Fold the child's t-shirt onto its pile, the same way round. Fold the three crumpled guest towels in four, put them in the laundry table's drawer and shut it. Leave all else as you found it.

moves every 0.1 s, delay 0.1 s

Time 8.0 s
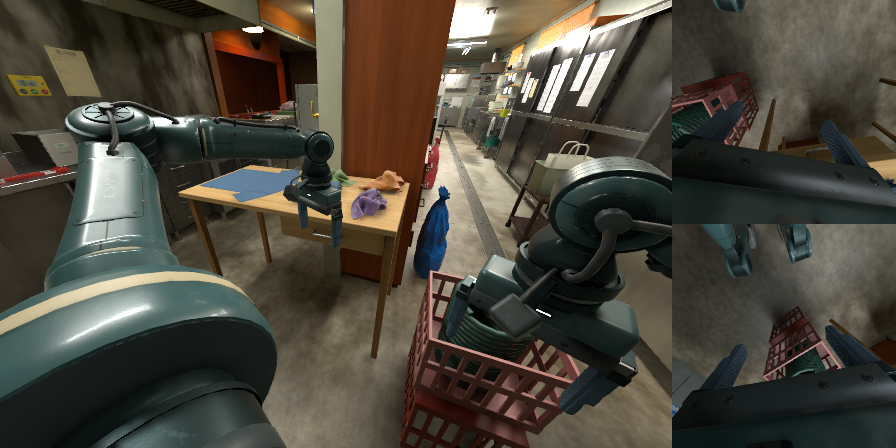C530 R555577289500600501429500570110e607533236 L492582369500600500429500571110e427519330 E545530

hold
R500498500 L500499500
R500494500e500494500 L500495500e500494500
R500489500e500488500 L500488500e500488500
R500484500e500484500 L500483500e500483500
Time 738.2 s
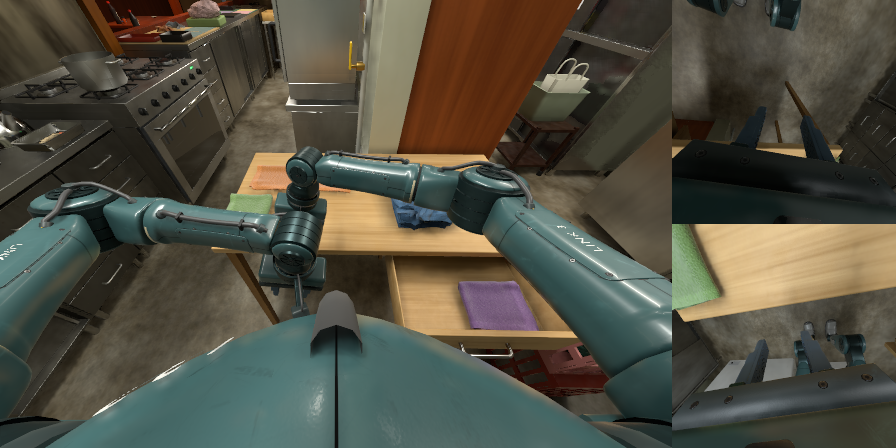C549 R477620337480598496598520501046e556561308 L478620300479598508402480499049e413564301 E500549

B502523500
B501521500
B500519500
B500517500
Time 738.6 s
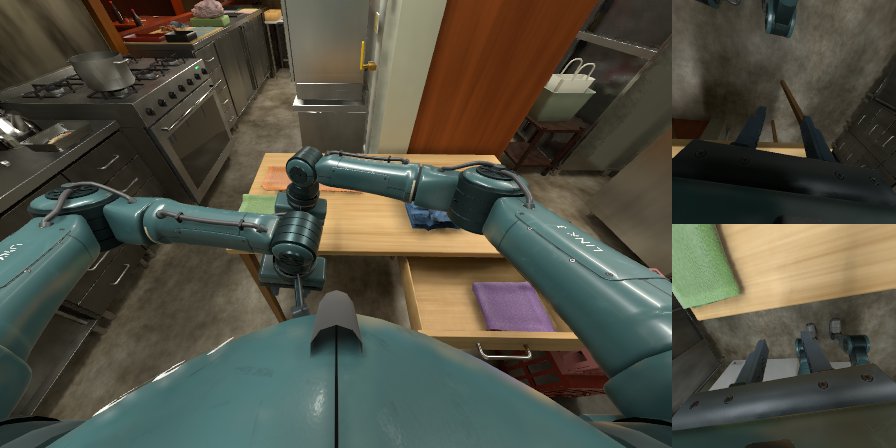C549 R477620337480598496598520501046e556561308 L478620300479598508402479499049e414564301 E500549

B501514500
B501511500
B500508500
B500506500
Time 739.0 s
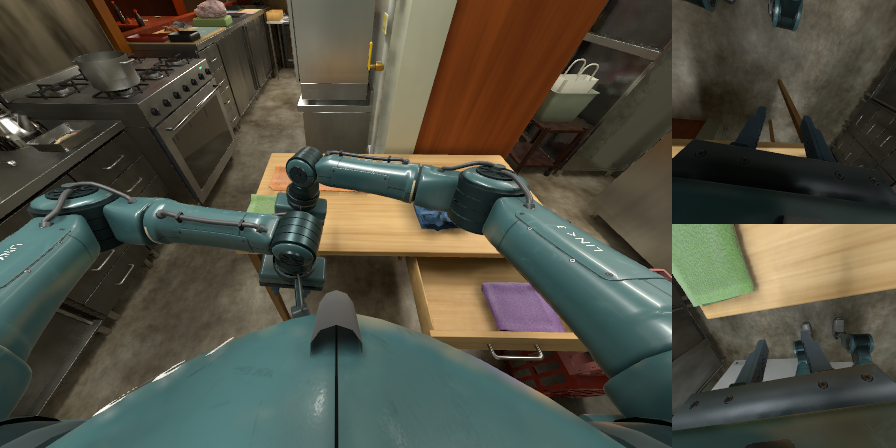C549 R477620337480598496598520501046e557561308 L478620300479598508402479499049e414564300 E500549

hold
B503502500
B511503500
B523507500
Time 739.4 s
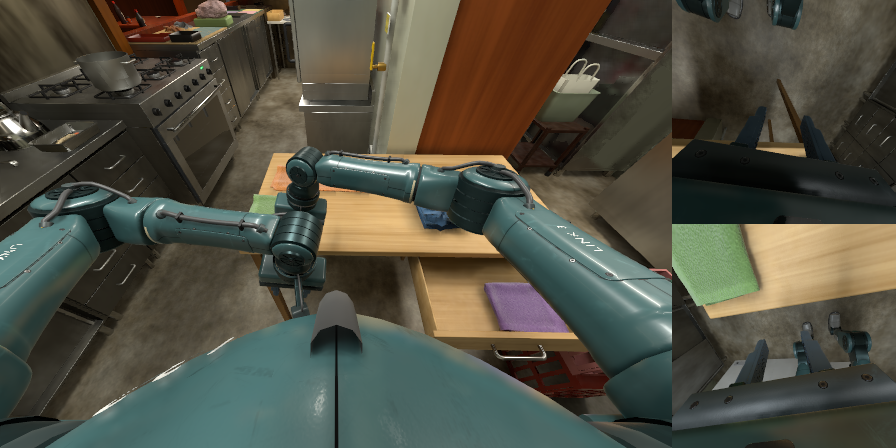C549 R477620337480598496598521501046e557561310 L478620300479597509402479499049e414564302 E500549

L499501502499500500500 B536510500
B546513500
B553516500
B558517500
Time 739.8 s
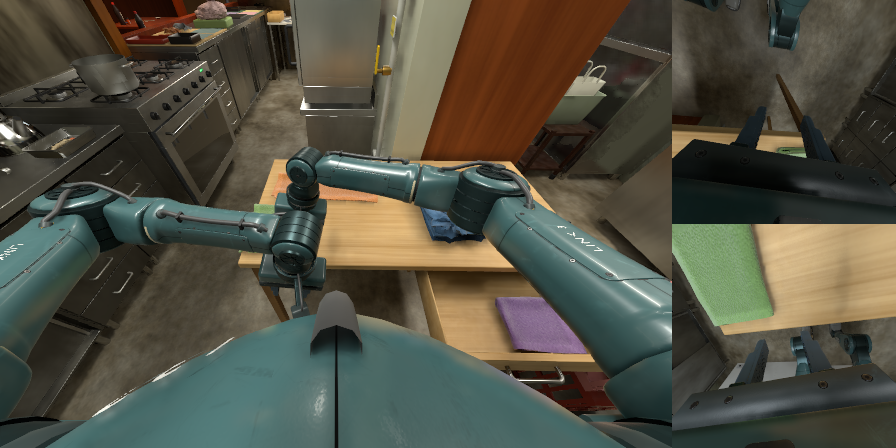C549 R477620337480598496598521501046e556561312 L478620300479598508402479499049e413564304 E500549

B559517501
B556516501
B551515500
B543513500
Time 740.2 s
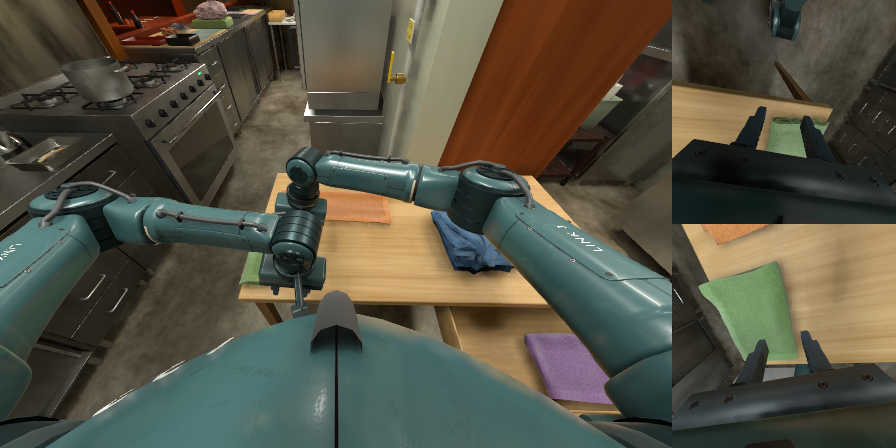C549 R477620337480598496598520501046e556561311 L478620300479598508402479499049e414564303 E500549

B533510500
B521506500
B509502500
hold
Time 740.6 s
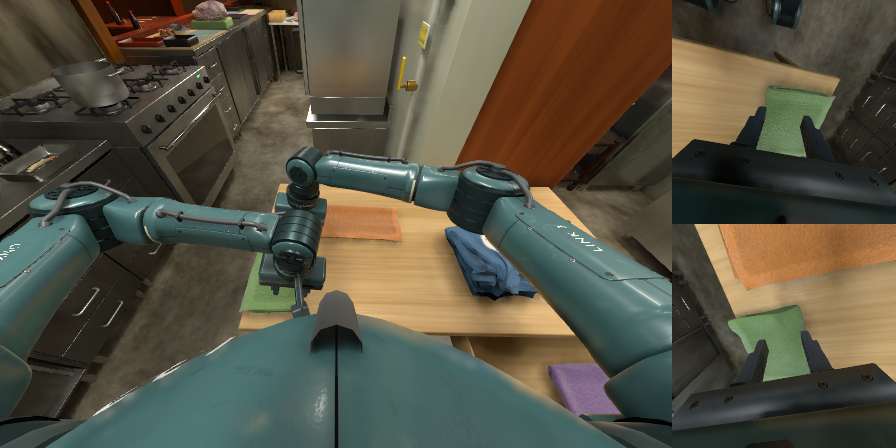C549 R477620336480598496598520501046e557561308 L478620300479598508402479499049e415564300 E500549

hold
hold
hold
hold
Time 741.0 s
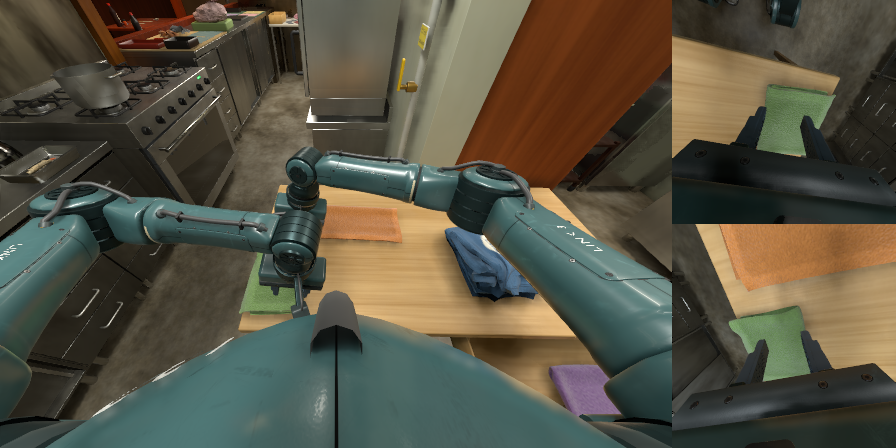C549 R477620337480598496598520501046e557561308 L478620300479598508402479499049e414564301 E500549

hold
R501504500 L501504500
R502509500 L501509501
R502513500 L502513501
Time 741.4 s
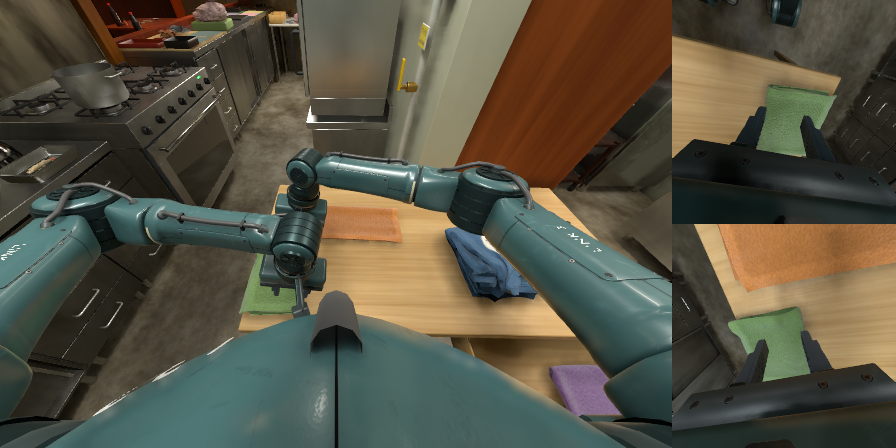C549 R478622337480598496598520501046e557562308 L478622300479598508402479499049e415565300 E500549

R502515500 L502515501
R503516500 L502516501
R504516500 L502516501
R503515500 L503516501
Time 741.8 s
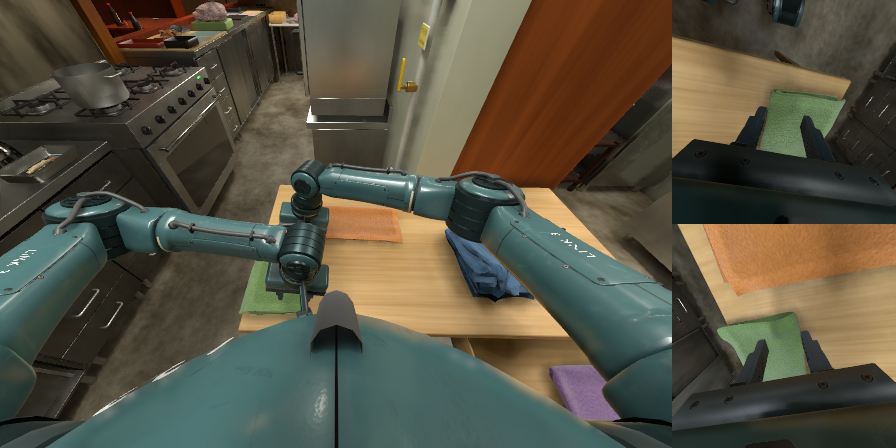C549 R479629337480598496598520501046e558565307 L479629301479598508402479499049e416568300 E500549

R503515500 L502515501501501500500
R502513499 L502513501
R502510500 L502510501
R501506500 L501506500
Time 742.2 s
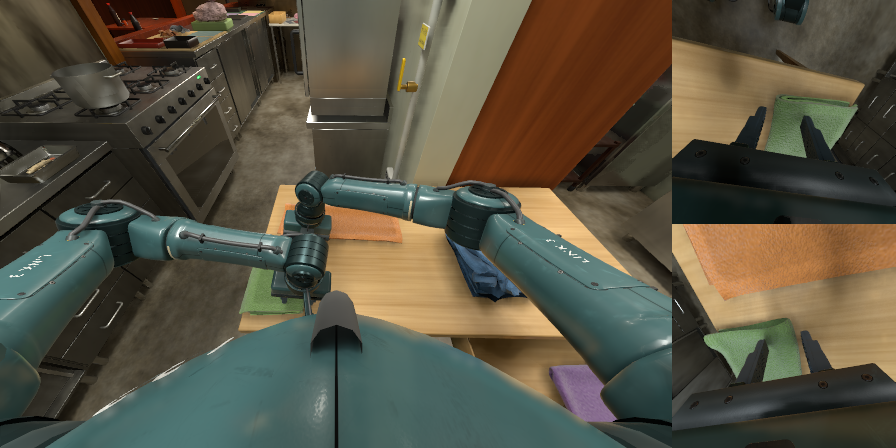C549 R480635337480598496598520501046e558568306 L480635301479597509402479500049e417571299 E500549

L500502500
hold
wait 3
R500499499
hold
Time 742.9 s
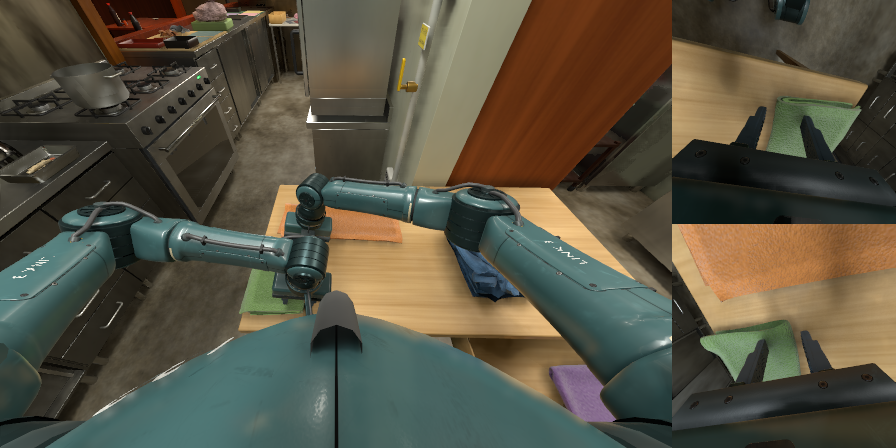C549 R480635336480598496598520501046e558569306 L480635301479597509402479500049e417571299 E500549

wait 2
R500501500 L500501500
R500502500
R500503500 L499502500
R499503500 L499503500
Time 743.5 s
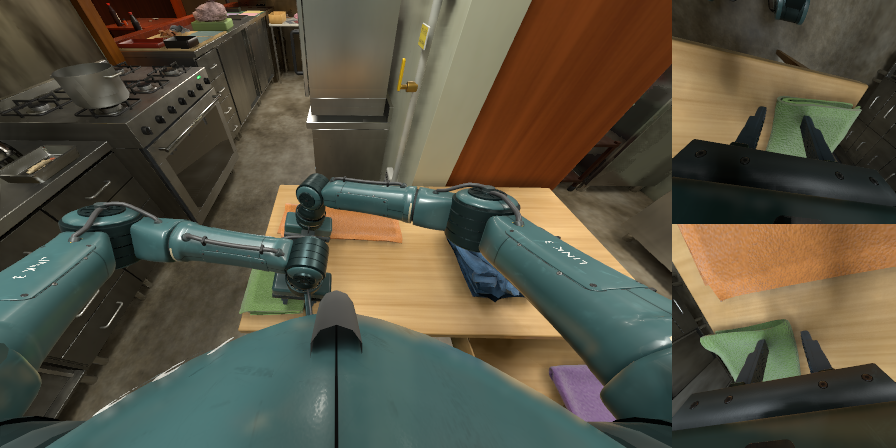C549 R480636336480598496598520501046e558569306 L480636301479597509402479500049e417571299 E500549

R499503500 L500503500
R499502500 L500502500
R500502500 L500502500
R499502500 L499503500
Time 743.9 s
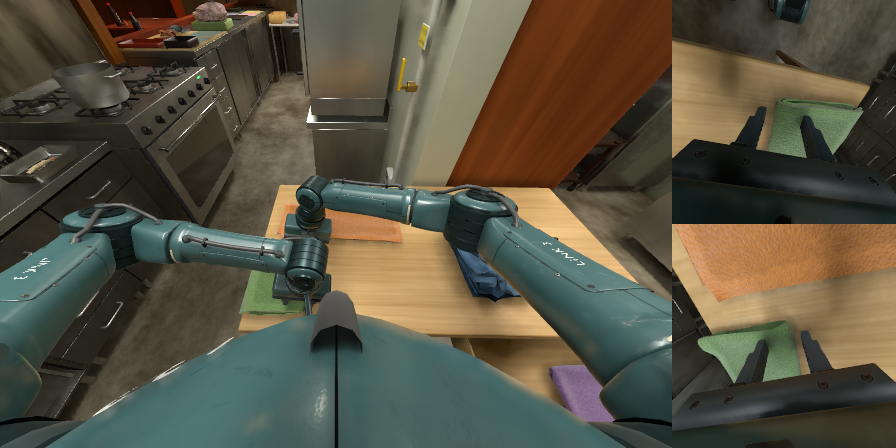C549 R480637336480598496598520501046e557569306 L480637301479597509402479500049e417572299 E500549

R499503500
R499503500 L499502501
R500503500 L500503501
R500503500 L500503500
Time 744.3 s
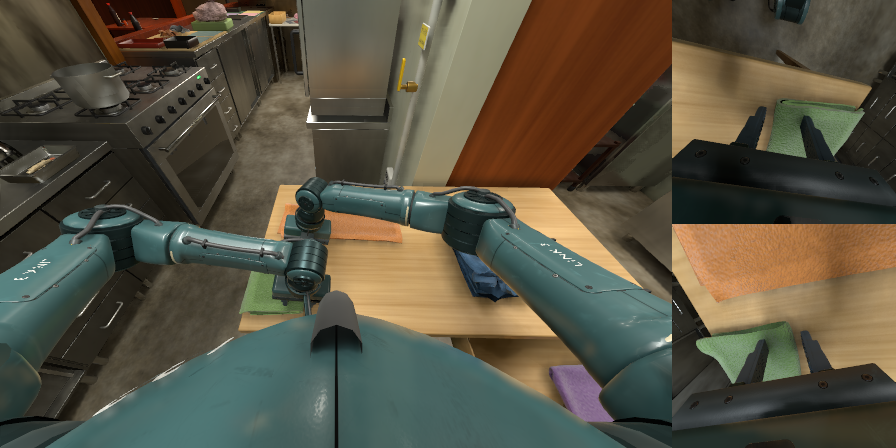C549 R479638336480598496598520501046e557570306 L479638301479597509402479500049e417572298 E500549

R500503499500501500496 L499502500500500500494
R499502499 L499502501
R500502500500500500500 L499502501
R500502500 L500502500
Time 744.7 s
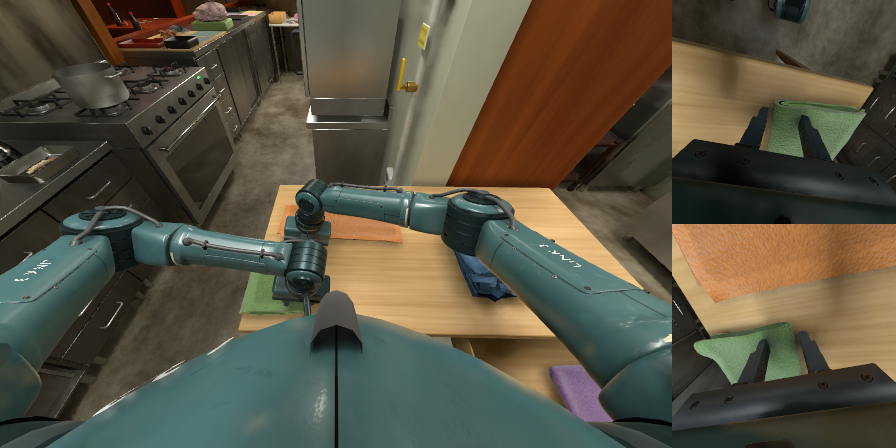C549 R479639336479598497598521500042e557571305 L479639302479597509402479499043e417573298 E500549

R500502500500500500495 L500503500500500500495
hold
hold
R501502500 L500501500
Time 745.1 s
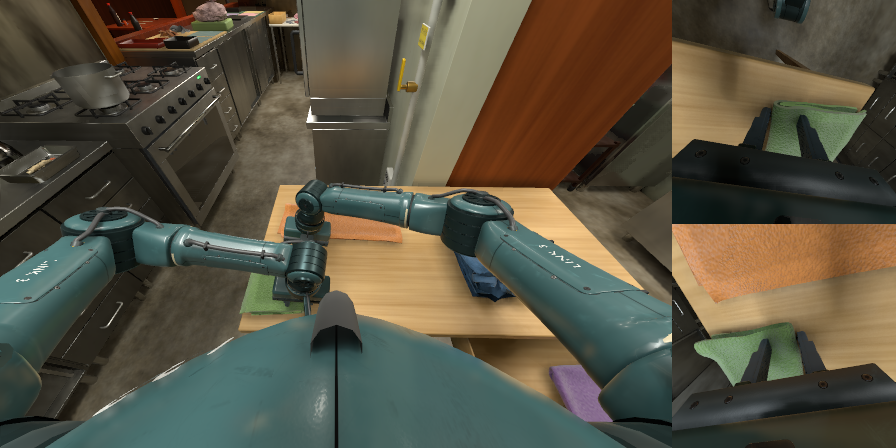C549 R479639336479598497598521500038e556571305 L479639302479597509402479499038e417573298 E500549

R500503500500500500495 L500502500500500500494
hold
hold
L500502500
R501503500500500499495 L500502500500500499495
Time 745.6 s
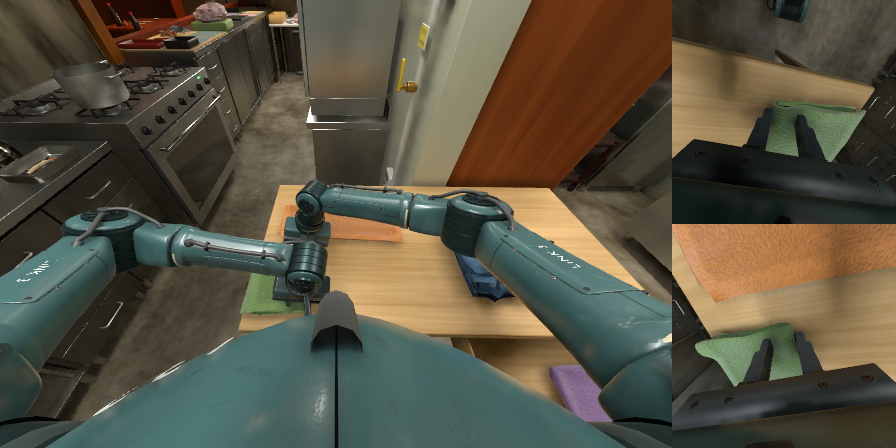C549 R479639336479598497598522500033e557571305 L479640302478597509402478499032e417573298 E500549

hold
R501503500499500499497
L501503500
R501503500500500499496 L501503500499500499494
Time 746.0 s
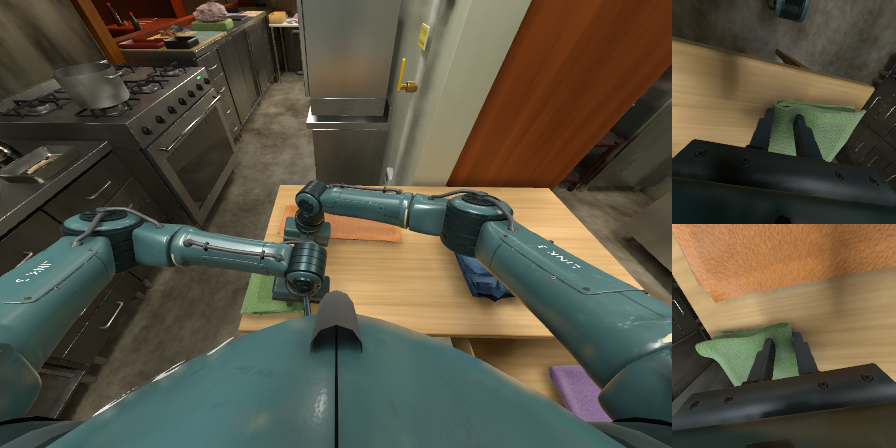C549 R479639336479598496598521500027e556571305 L479640302479597509402479499028e417573298 E500549

hold
hold
R501503500 L500502499
R501503500500500500494 L500502499500500500494
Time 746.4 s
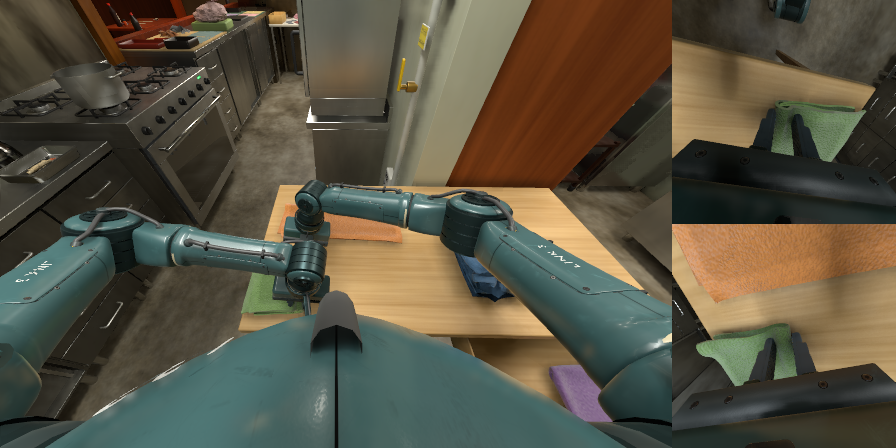C549 R479639336479598497598521500023e556571305 L479640302479597509402479499023e417573298 E500549

hold
hold
hold
R501503500499500499493 L500502500500500499494
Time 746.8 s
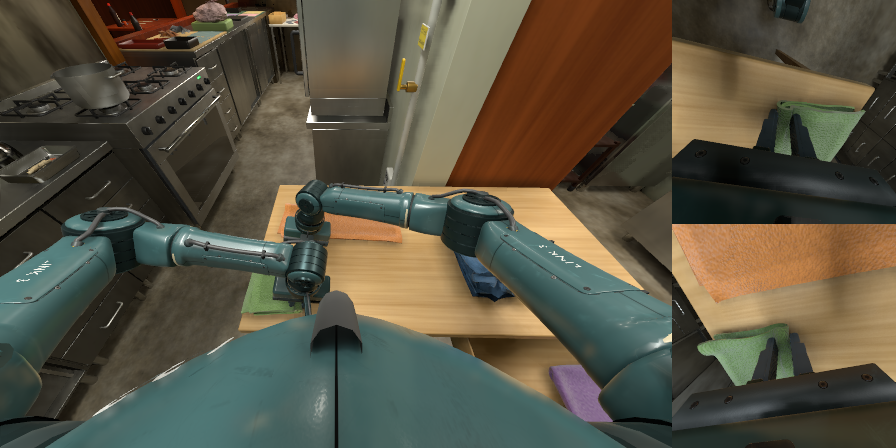C549 R479639336479598497598521500019e557571305 L479639302479597509402479499018e417573298 E500549

hold
L499503500
hold
R501503500500500500493 L499503500499500500493
R501503500500500500493 L499503500499500500493
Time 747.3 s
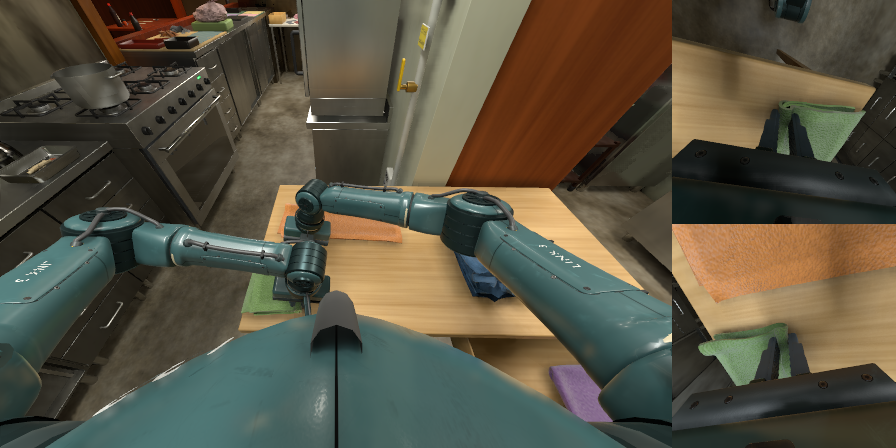C549 R479639336479598496598521500012e557571306 L479639302480597509402480499012e417573298 E500549

R501504500500500499495 L499503500500500500495
R501504500500500499495 L499502500500500500495
R501504500500500499495 L499503500500500500495
L499503500
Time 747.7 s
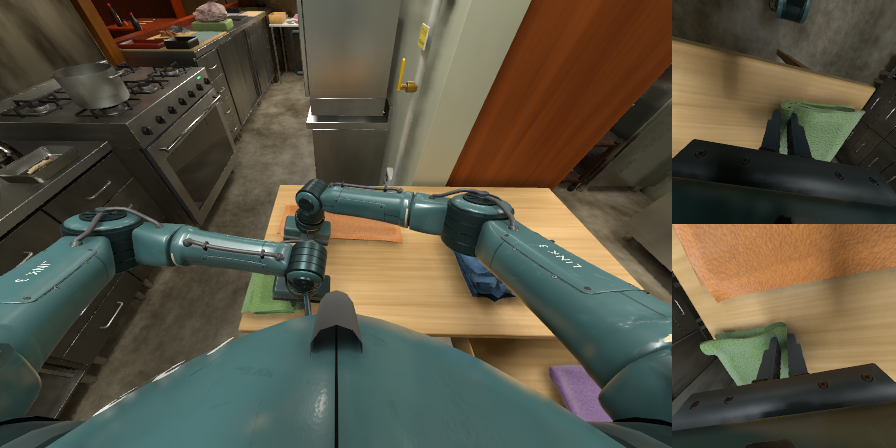C549 R479639336479598497598521500011e557571306 L479639302480597509402480499010e417573298 E500549

R501503500
hold
L499502500
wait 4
R501500500 L499499500
R501496500500500498500 L499495499
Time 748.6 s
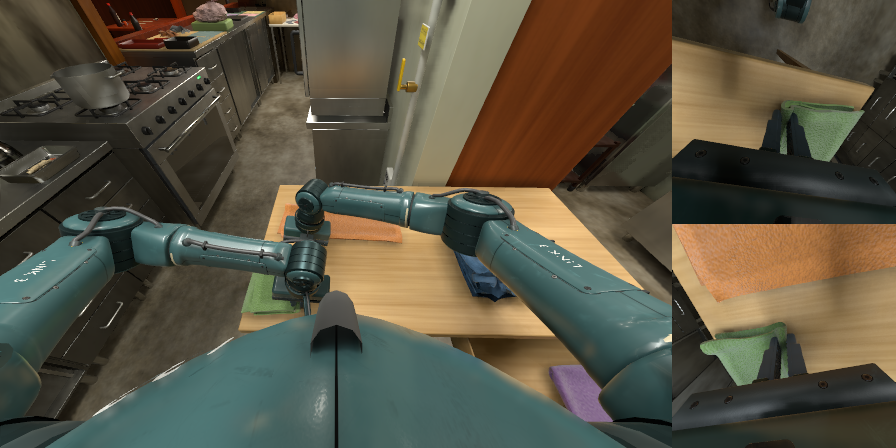C549 R479638336479598497598521501010e557570306 L479639302480597509402480499009e416573298 E500549

R500492500 L499492499500501499500
R499489500501500498500 L499489500501501498500
R499486501501501498500 L499487500501500498500
R499485501501501497500 L499486499501500498500
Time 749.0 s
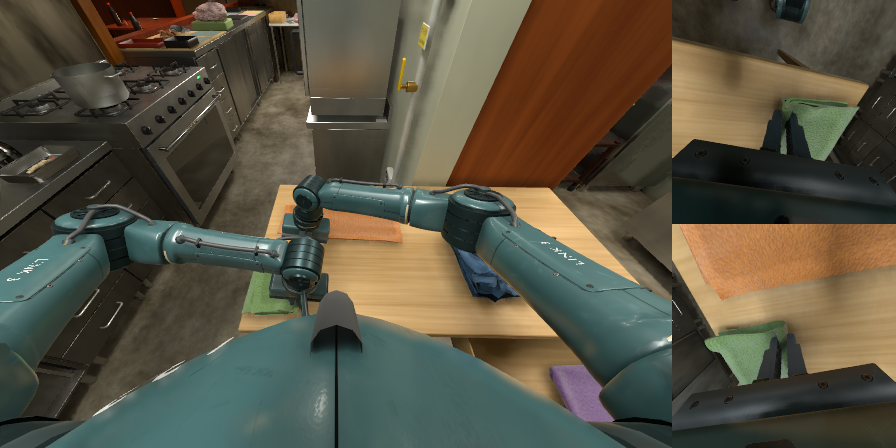C549 R479634336482598498598518501010e556568306 L479634301482598510402482500008e414571298 E500549

R499485500 L499484499
R499484500501500498500 L499484500500500498500
R500484501501500497500 L500484500501500498500
R500483501501500497500 L500483499501500498500
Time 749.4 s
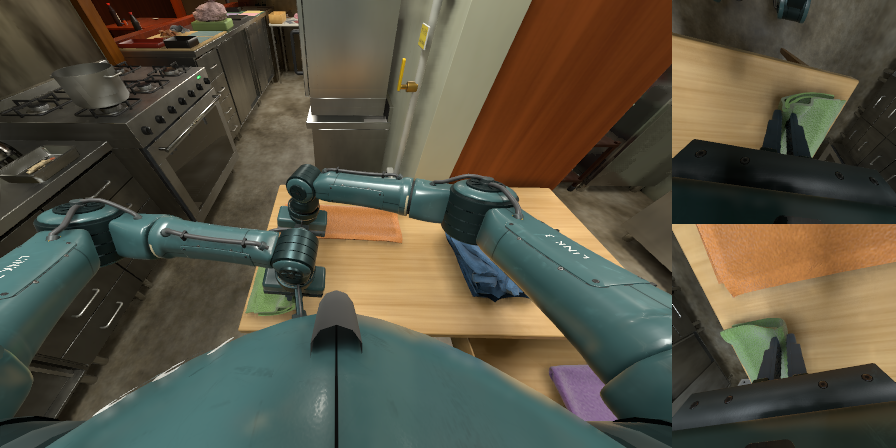C549 R479627336485599499599515500009e555564308 L478627301485598511401485500008e412568298 E500549

R500483500501500498500 L500483500501500497500
R500483500501500498500 L500482500502501497500
R500483501501500497500 L500482500502501497500
R499483500 L500483500502500496500e493491499
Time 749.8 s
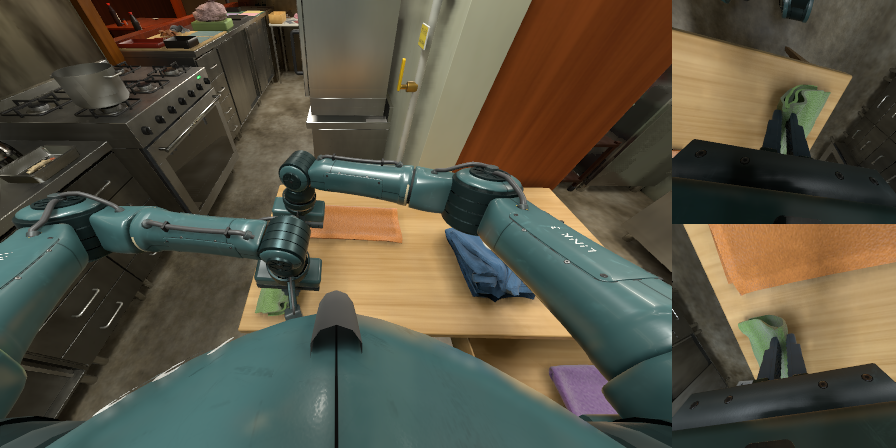C549 R479620336488599500599511500009e554559309 L478619301489598514401489500008e409564298 E500549

R500483500501500498500 L500484500502500496500e493490499
R501484501501501497500 L500484500502500497500e494490500
R500485501 L500485500502500497500
R500486501501500498500 L500486499502500497500
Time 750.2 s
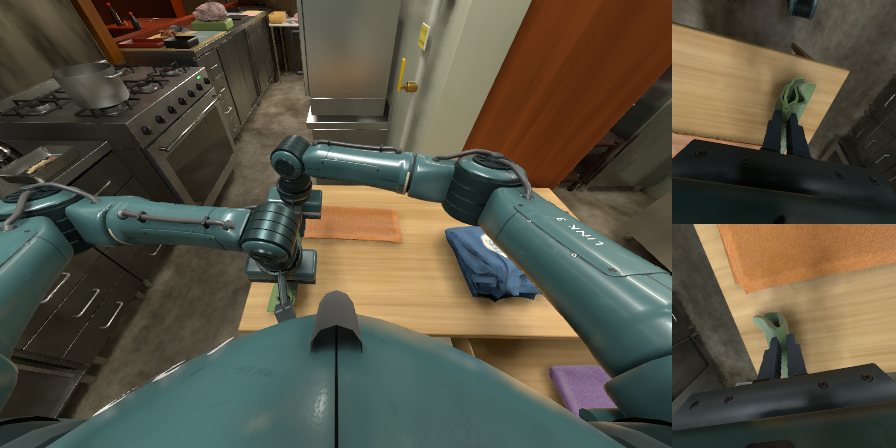C549 R478612336492600502600508500009e553555309 L478612301494598517400494500008e406560297 E500549

R500486500501500498500 L501487499501500497500
R500488500501500498500e498489501 L500488500501500497500
R500490501 L500489500501500498500
R500491501500500499500 L500491500501500498500
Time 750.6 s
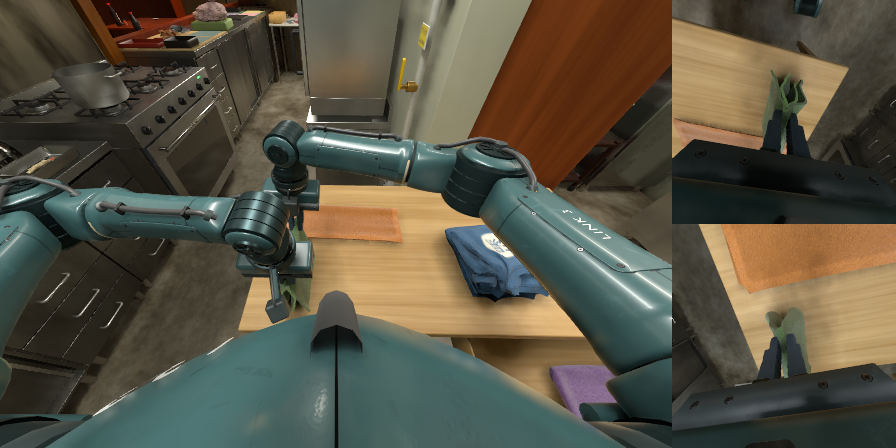C549 R478607336494600503600506500009e552551310 L478606301498598519400498500008e405558297 E500549

R500495501500500499500 L500495500
hold
hold
L501500499
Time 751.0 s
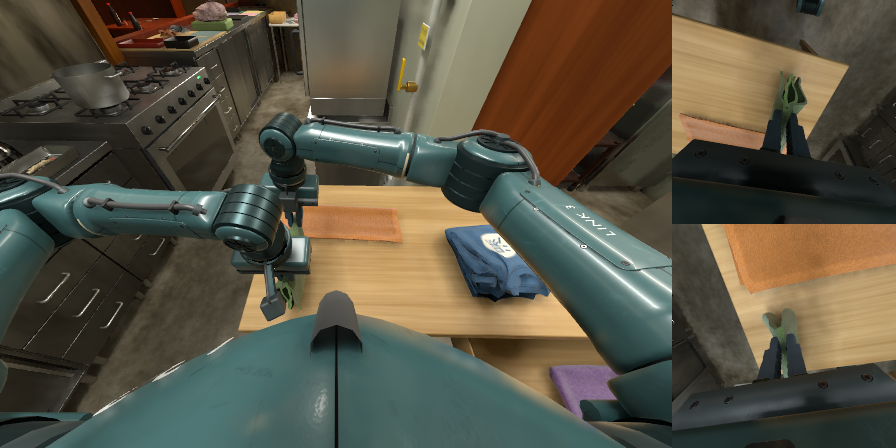C549 R478605336495600503600505500009e552550310 L478605301500598520400500500008e404557297 E500549

hold
hold
R503498499500503500500 L499498499500503500500
R506496499501506500500 L499496498500506501500
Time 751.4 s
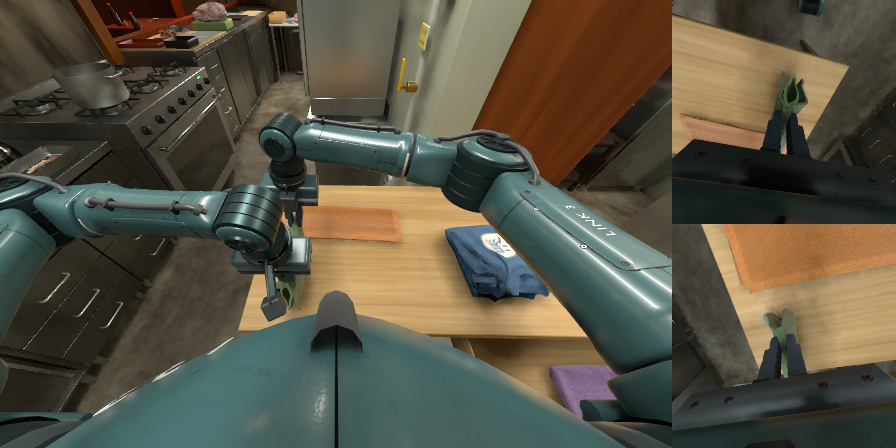C549 R478605336495600503600505500009e552550310 L478605301500598520400500500008e404557297 E500549

R509494498501508500500 L500494498500508501500
R511494497501509500500 L500493498500509501500
R512494497501511501500 L499493499500510501500
R512493497501512501500 L499494498500511502500
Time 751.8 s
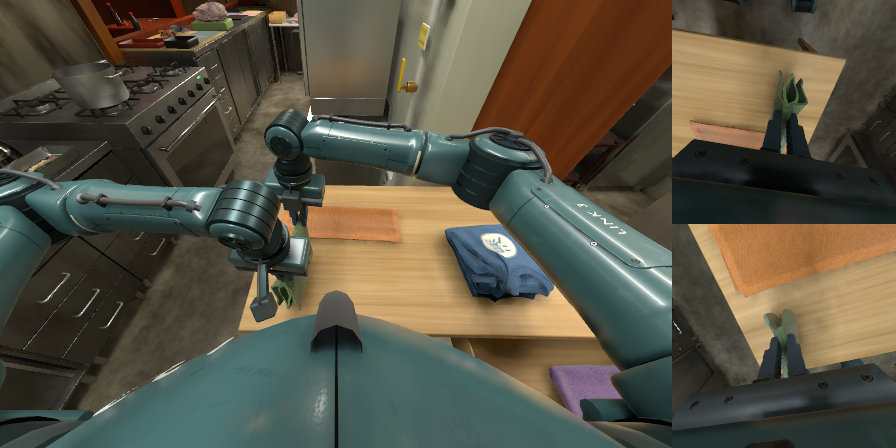C549 R483602335495600505599506488009e558550310 L478602300500598520401498513008e403555297 E500549

R513494496501512500500 L500495498500512502500
R514495495501512500500 L500495499499513502500
R515497494500513501500 L500496499499513501500
R515498493500514501500 L500498500500514501500
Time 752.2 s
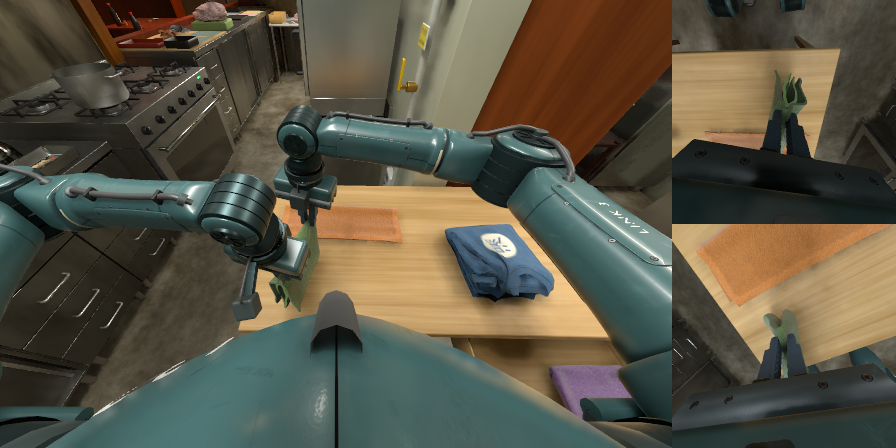C549 R488600333495600507595507470009e565549310 L478600300501598519405495531008e403553297 E500549

R515499491500515501500 L500499500500515502500
R516499491500515501500 L501499500499515502500
R517500490500515501500e520500497 L502499500499515502500
R517500489499515502500e518498497 L502500500499515501500
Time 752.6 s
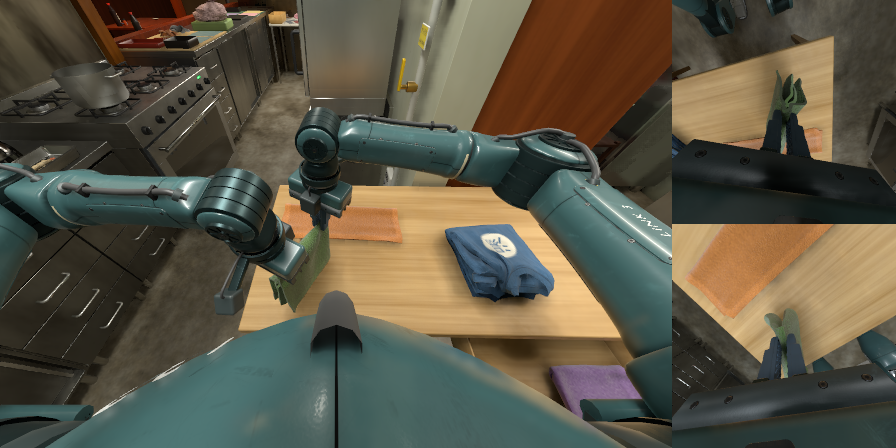C549 R496599329494599509585509449009e573550309 L478599300503598518414493551008e402552297 E500549

R516500489499516502500e519500496 L503500500499515501500
R517499488500516501500 L503500500499515502500
R518500487500516501500 L504500500499516502500
R518500487500516502500 L504500500499516502500
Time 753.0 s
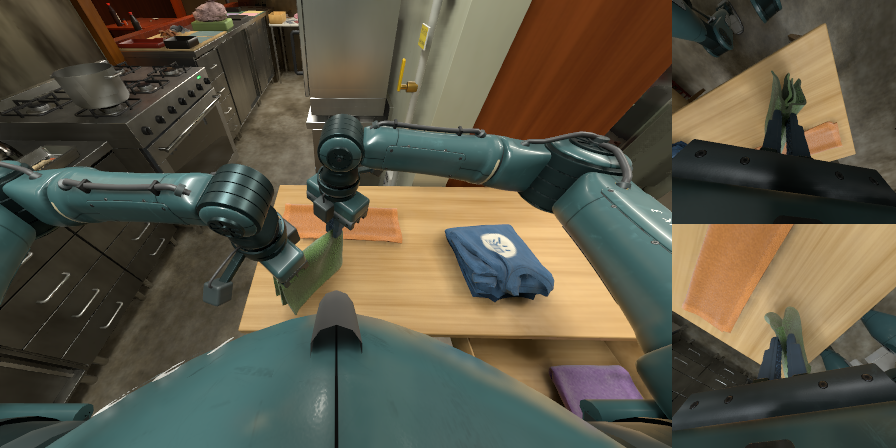C549 R503599324494599510570512430009e582550307 L480599300504599516429492570008e403552297 E500549

R518500487499515502500 L505500500500516501500
R518500487499515501500 L505500500500515501500
R518500486498515501500 L506500500499515501500
R518500486498515501500 L508500501499515501500
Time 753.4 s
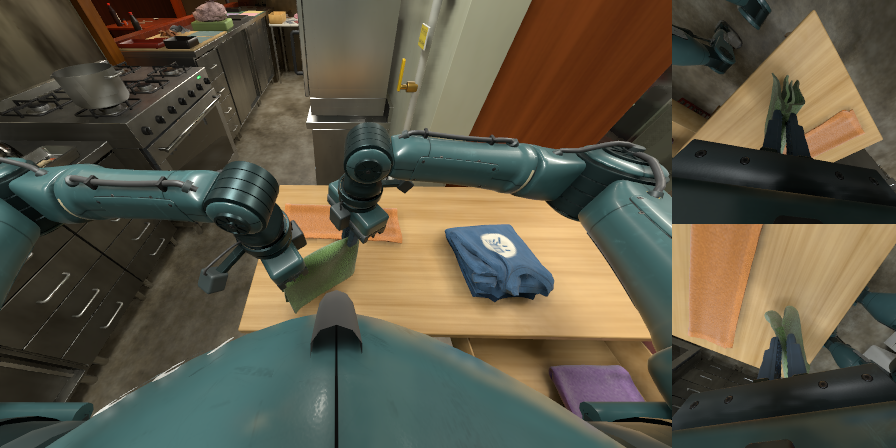C549 R511599318493599511552513415009e590552304 L482599300506599514448491585008e404551298 E500549

R518501486498515501500 L510500501499515502500
R517501486498514501500 L511501500499514502500
R517501486498514501500 L512501501499513501500
R517501486498513500500 L512501501499513500500e512495506
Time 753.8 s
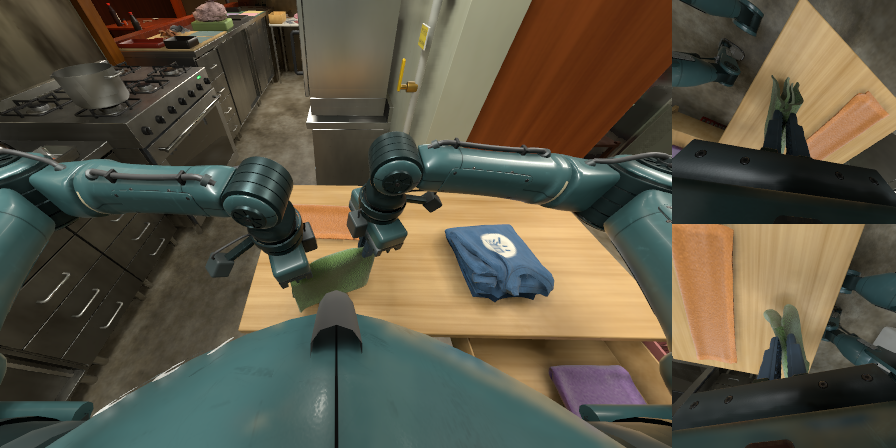C549 R519599312493599509531511406009e598553300 L486599300506599511468492594007e409551301 E500549

R516501486498512500500 L512501501500513501500e510497506
R515501487498512501500 L512501501500512501500e512498506
R514501488499511501500 L512501501499511501500e512499506
R513501488499510501500 L512501500499510501500
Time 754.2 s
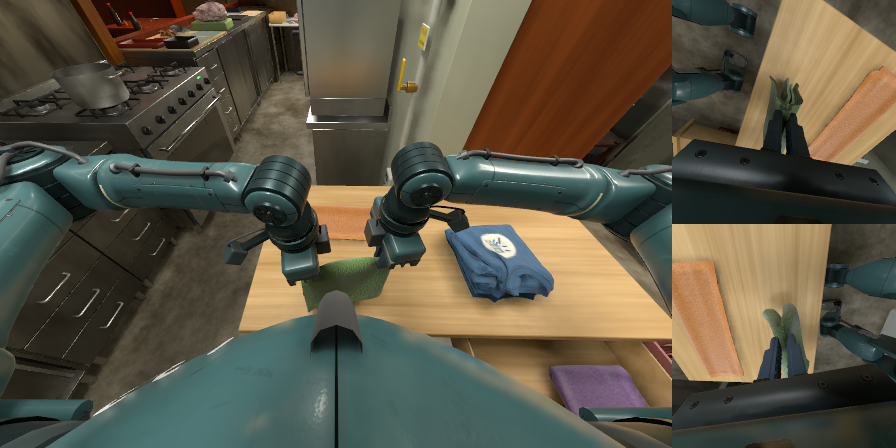C549 R526600306493599508513509401009e605554296 L492600301507599509486492599007e414550304 E500549

R511500490499509500500 L511500501500509500500
R510501491498507500500 L509500500500508500500
R506501494499505500500 L506501500500505500500
hold
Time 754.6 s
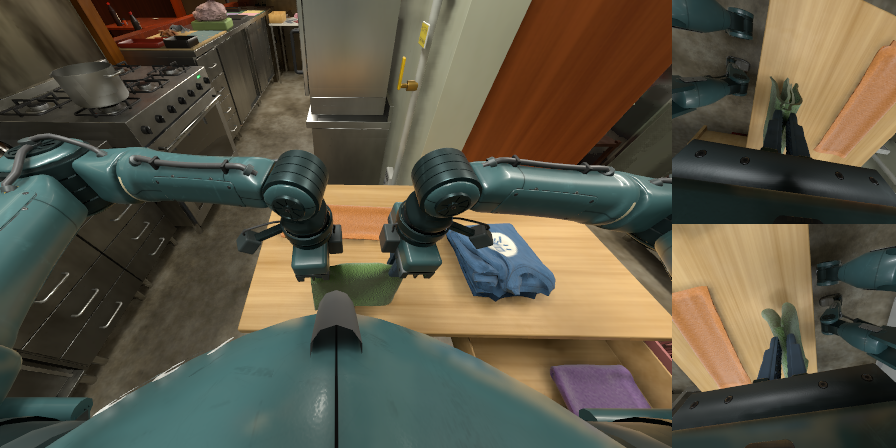C549 R531599302493600507500507400009e609553293 L496599301507599508499493600007e418549305 E500549

hold
R500500500
hold
hold
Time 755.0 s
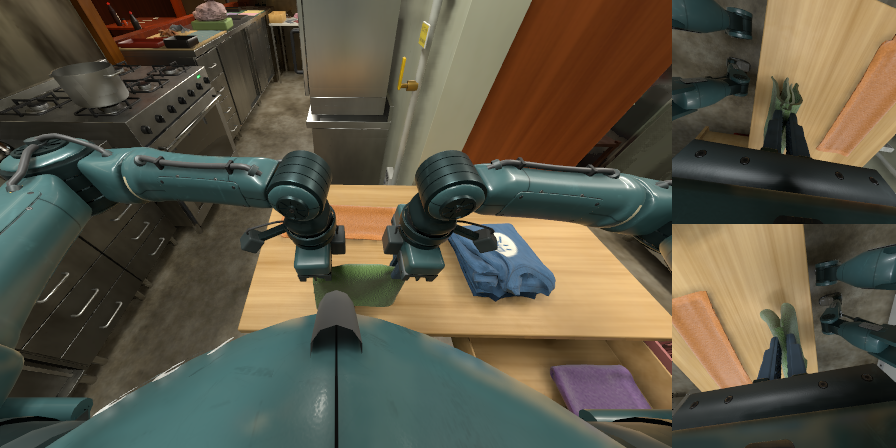C549 R531599301494600507499507400009e609553293 L497599301507599508499492600007e418549305 E500549

B499500500
B492499500
L500500500500501501500 B481496500
L500499498 B468494500
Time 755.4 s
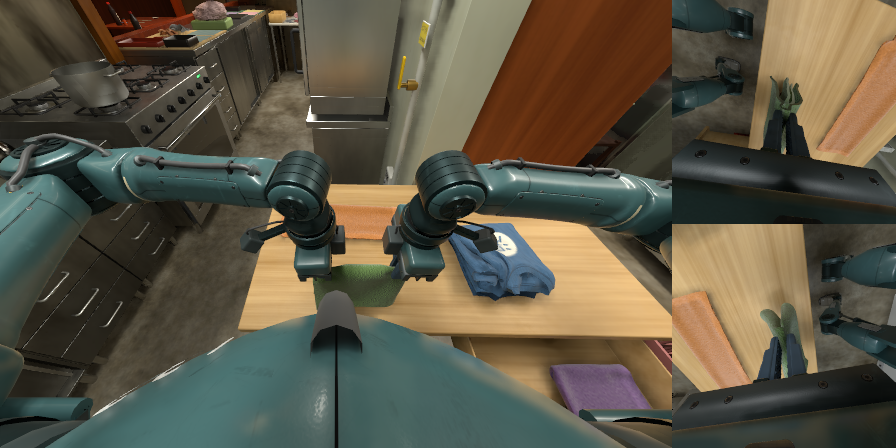C549 R531600301494600507499507400009e609553290 L497599301507599507499493600007e419549303 E500549

B457492500
B448491500
B443490500
B440489500
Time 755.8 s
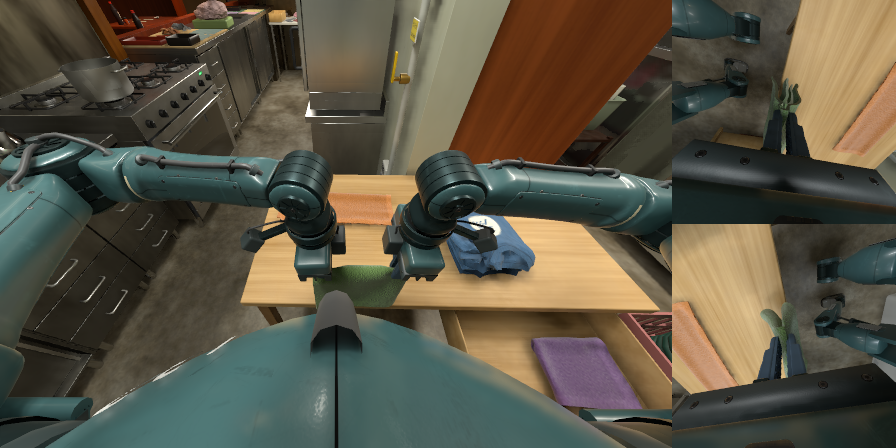C549 R531599301494600507500507400009e609553289 L497599301507600507499493600007e419549302 E500549

B441489500
B445490500
B451491499
B461493499
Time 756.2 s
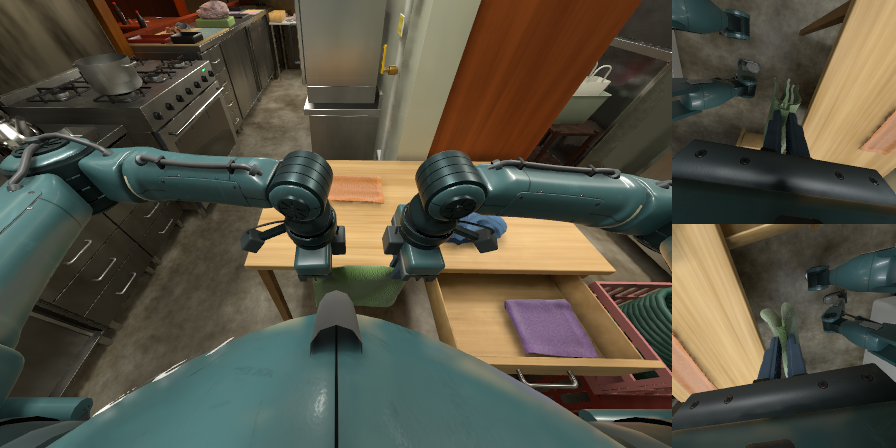C549 R531599302494599508500508400009e609553290 L497599301507599508499492600007e419549303 E500549

B473495500
B487498500
R500501502499500500500 B497499500
B501497500
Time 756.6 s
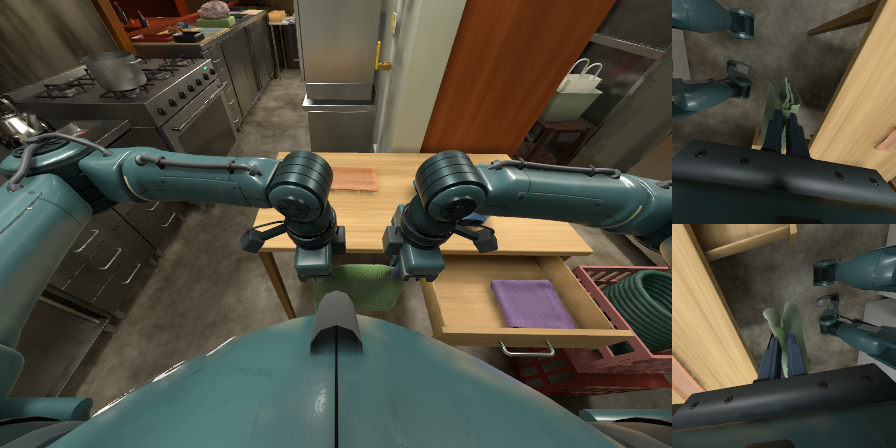C549 R531599302493599508500508400009e609553293 L497599301507599508499492600007e419549306 E500549

R500500500 B501493500
B500489500
B499485500
B498481500
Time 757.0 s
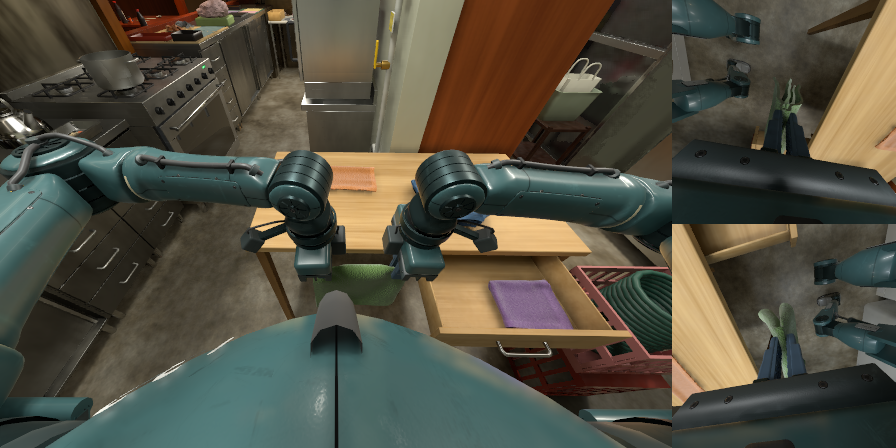C549 R531599301493600507500507400009e610553293 L497599301507599508499492600007e420549305 E500549

B498478500
B499476500
B499474500
B499471500
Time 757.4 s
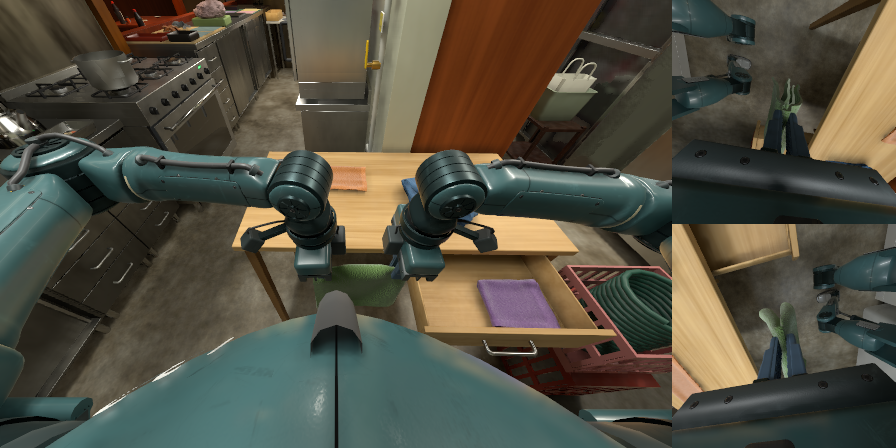C549 R531599301493600507500507400009e610553293 L497599301507599508499492600007e420549305 E500549

B499468500
B499466500
B499465500
B499464501
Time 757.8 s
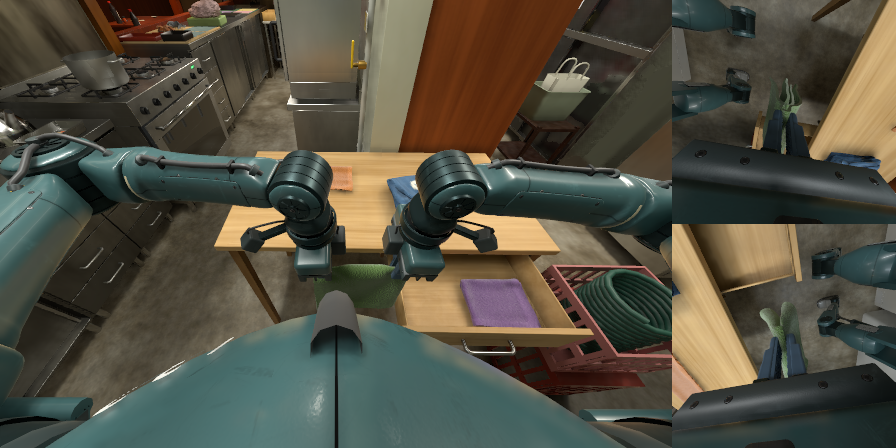C549 R531599301493600507500507400009e611553292 L497599301507599508499492600007e421549305 E500549

B498463501
B498462500
B499462499
B499463500
